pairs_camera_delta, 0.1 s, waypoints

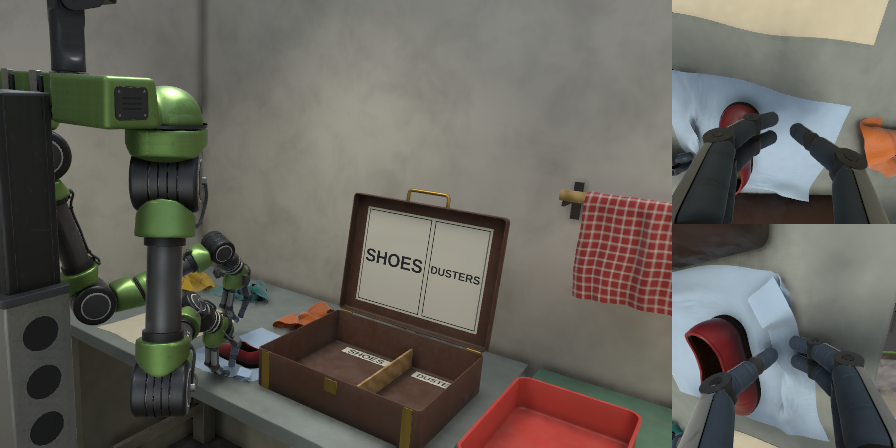R -287 374 1535, 12 88 45, -58 43 -69, 13, tips 0 -15 145, 12 14 147, -12 14 146. L -290 266 1715, -3 96 26, 58 -19 79, 13, tips 0 15 145, 12 -15 147, -12 -14 146. Base. Camera 1532, 5 -97 -23

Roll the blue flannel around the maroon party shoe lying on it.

R: position x=+0 y=+6 z=+0 rotation rx=-0.7 ry=+0.0 rz=+0.1 grip=-1 thumb thumb_x=+0 thumb_y=+3 thumb_z=-1 index index_x=+0 index_y=-3 index_z=-1 middle middle_x=+0 middle_y=-2 middle_z=+0 | L: position x=+32 y=+5 z=+24 rotation rx=-1.5 ry=-0.3 rz=+1.1 thumb thumb_x=+0 thumb_y=+1 thumb_z=+0 index index_x=+0 index_y=+0 index_z=+0 middle middle_x=+0 middle_y=+0 middle_z=+0 | base forward=+0 left=+0 turn_left=+0.0
